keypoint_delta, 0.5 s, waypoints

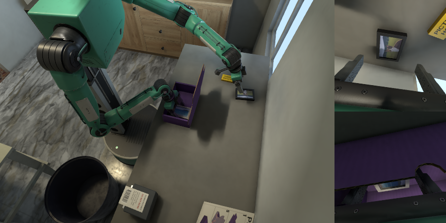R -9 969 588, 41 90 -13, 32 -1 95, 90. L 341 889 701, 42 90 -8, 20 0 98, 103. Base. Camera 1812, -7 85 52, 100 9 0

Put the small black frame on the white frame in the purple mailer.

R489407474533500518494494527 L500500500500500500500500500 B500500500
